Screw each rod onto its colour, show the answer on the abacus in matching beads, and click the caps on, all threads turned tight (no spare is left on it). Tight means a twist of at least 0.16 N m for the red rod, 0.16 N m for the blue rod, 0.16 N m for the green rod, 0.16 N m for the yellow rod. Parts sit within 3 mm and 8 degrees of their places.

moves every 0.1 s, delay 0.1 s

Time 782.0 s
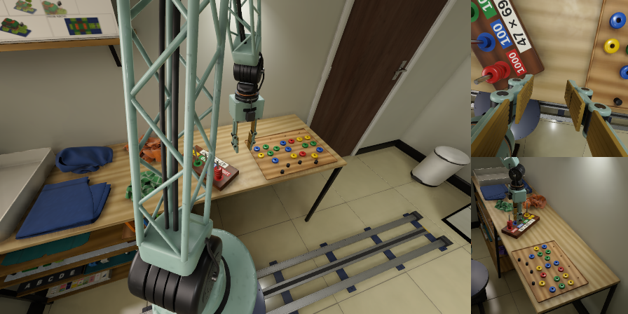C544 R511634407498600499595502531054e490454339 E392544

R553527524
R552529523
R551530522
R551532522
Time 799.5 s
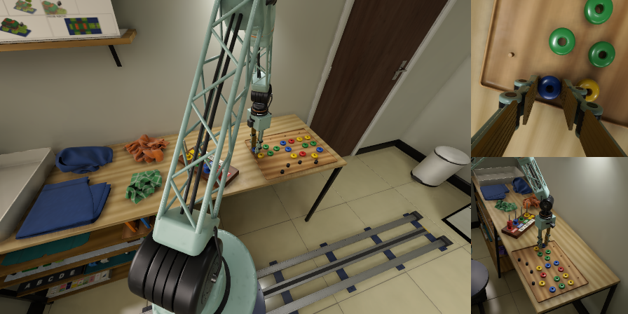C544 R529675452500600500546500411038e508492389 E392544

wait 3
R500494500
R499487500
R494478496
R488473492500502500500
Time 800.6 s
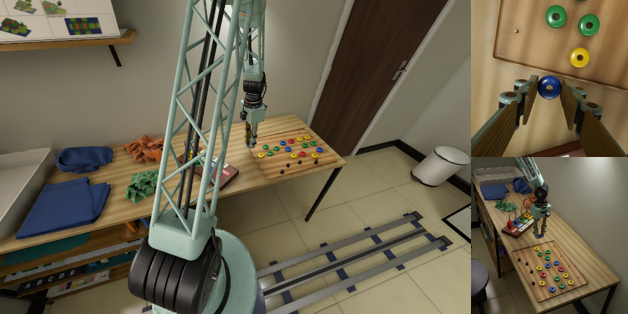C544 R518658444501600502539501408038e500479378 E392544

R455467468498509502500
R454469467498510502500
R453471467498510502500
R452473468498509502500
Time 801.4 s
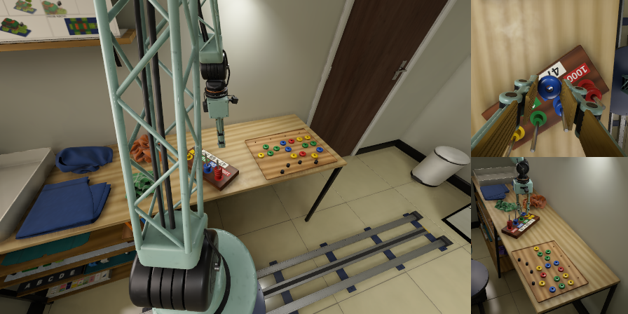C544 R478633416502600502512502401038e475456346 E392544

R460494473498509502500
R469502479498508503500
R481507487498507503500
R490508493498505502500
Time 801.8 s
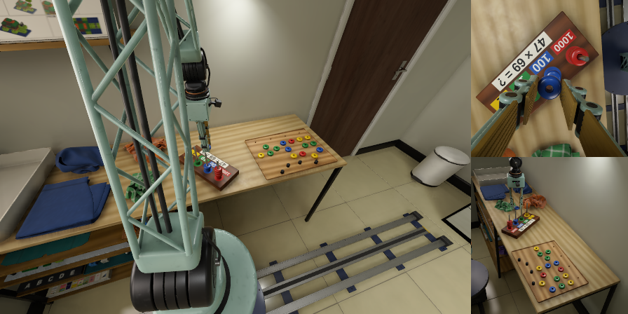C544 R463632406501600501499501400038e467451336 E392544

R496506498
R499503500
hold
hold
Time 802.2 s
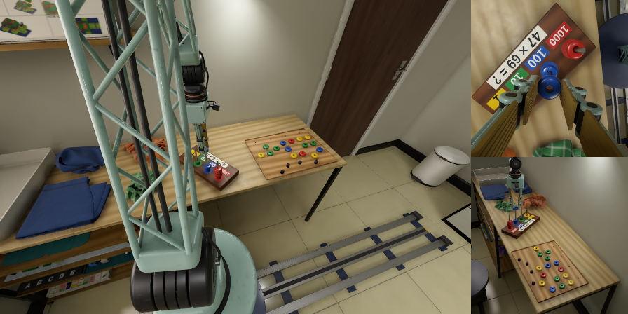C544 R462633405500600500496500400038e466452337 E392544

R500504500
R501508500
R501512500
R500514500
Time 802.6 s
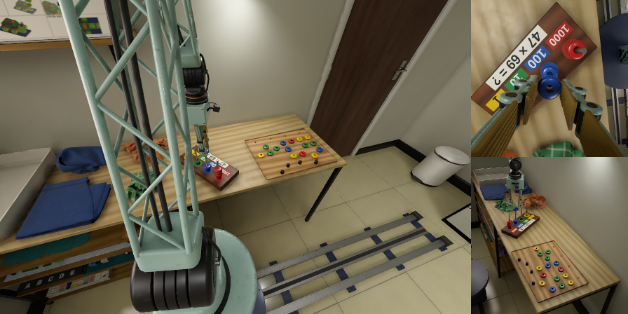C544 R462636405500600500496500400038e466453339 E392544

R500522500
R500528500
R500533500
R500531500
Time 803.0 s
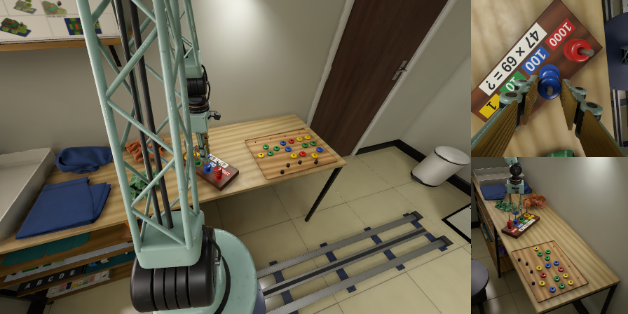C544 R462646404500600499496499400038e466457347 E392544

R500526500
R500520499
R500514499
R500509500501500500512
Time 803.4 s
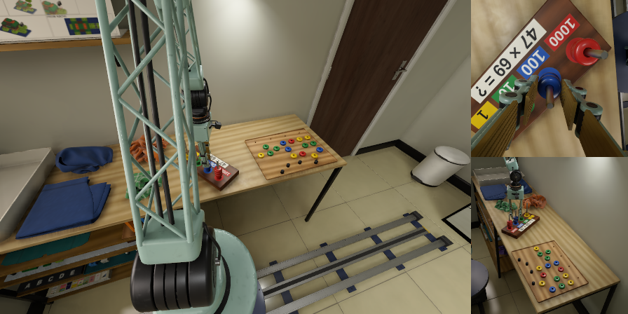C544 R462656404500600499496500400038e465462358 E392544

R500503500
hold
hold
R500500500
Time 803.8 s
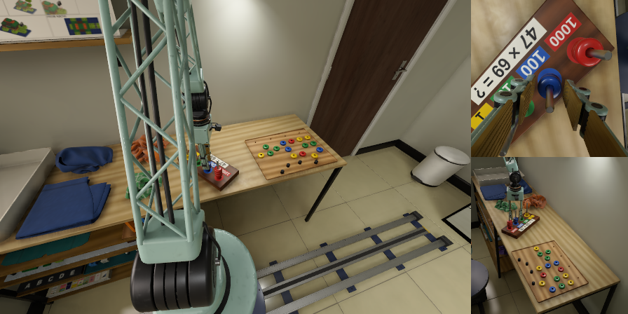C544 R462658404500600500496500400050e465464360 E392544

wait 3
R500494500
R500485500500501500504
R500471500500502500500
R500460500500502500500
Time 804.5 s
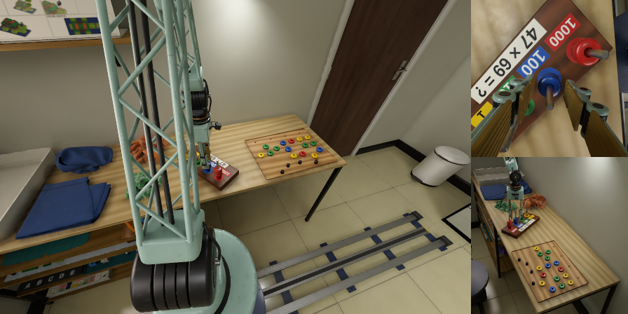C544 R462655404500600500496500400050e465462357 E392544

R500455500500503500500
R501458501499505500500
R509468506499506500500
R519478512499506500500
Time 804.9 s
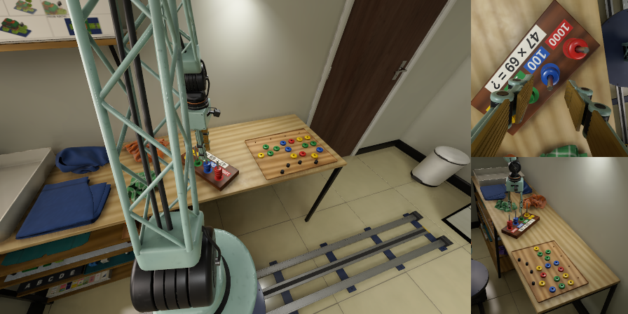C544 R462638405500600501491501400054e466453341 E392544

R533490521499505500500
R545500529499505500500
R553508533500506500500
R554512534500506499500
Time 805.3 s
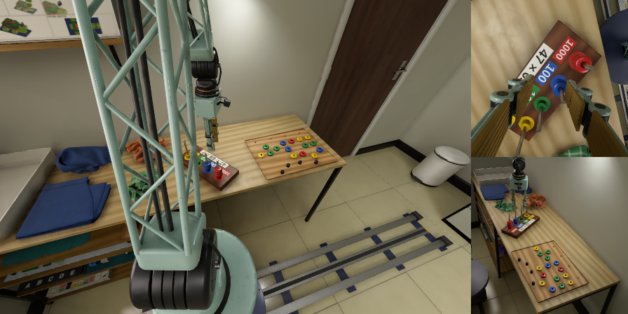C544 R474632413499600500483500401054e473454341 E392544

R554515534501506498500
R554518534501506498500
R554519533501506498500
R553521534501506498500
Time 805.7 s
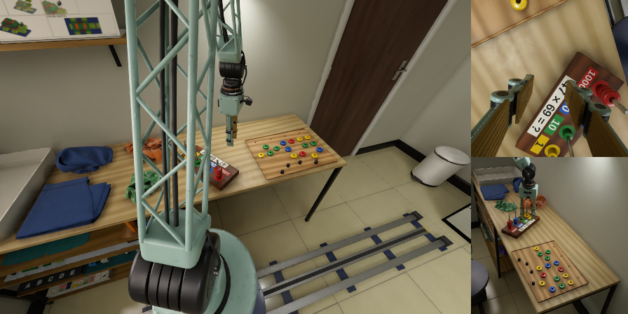C544 R497637427498600499474498403054e485461355 E392544

R552523533501505497500
R552524532502505497500
R551525532502506498500
R551527532502506498500
